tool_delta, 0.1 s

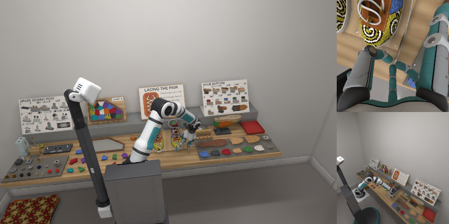R 91 1120 1332, -21 95 22, 83 29 -47, 12, tips 0 -14 133, 109 -36 133, 8 11 133, -8 11 133, -109 -35 133. Base. Camera 1203, -3 53 85, 100 5 0

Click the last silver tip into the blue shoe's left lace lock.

R481526517491492468501t500500500i504499496m500500500r500500500l496499496 B500500500
